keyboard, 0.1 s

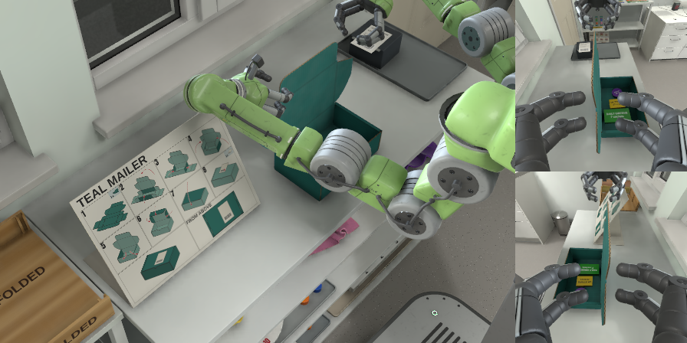R 227 1070 1358, -58 54 -61, -75 -6 66, 41, tips 18 -31 133, 18 26 130, -18 25 130, -18 -25 130. L 37 1070 1160, 58 54 61, 69 6 -72, 37, tips 18 27 131, 18 -26 131, -18 -26 131, -18 27 131. Base. Camera 1370, 0 76 65, 100 0 0

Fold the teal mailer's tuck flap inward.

R> a2 r1 x2 L> r1 w2 l1
